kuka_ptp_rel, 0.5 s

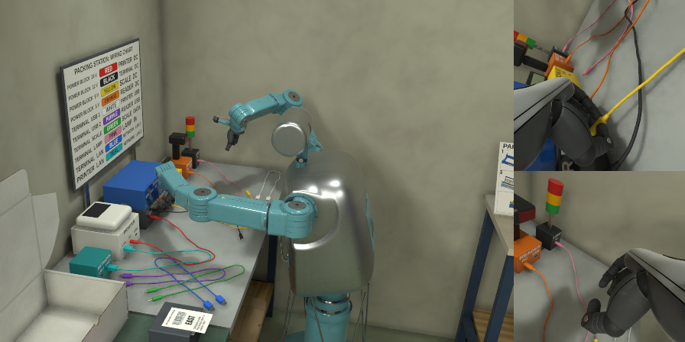R joints 160 51 -118 122 -86 114 -29, 480 -329 198, 26 0 -97, 0 -100 0, 13, tips 18 27 106, 18 67 108, 7 43 74. L joints 106 1 -89 52 105 -54 -49, 655 -87 23, 24 0 -97, 1 100 0, 1, tips 18 -35 106, 19 -56 108, 7 -45 63. Torso joints 142. Base. Camera -11 1639 974, 17 -90 -40, -98 -20 4

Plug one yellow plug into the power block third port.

L: PTP_REL {A1 -0.43, A2 -1.27, A3 0.72, A4 -3.28, A5 0.24, A6 -0.47, A7 -2.42}
L: GRIP(0.0)
L: SET_middle({middle_x 0.0, middle_y -1.0, middle_z 0.1})
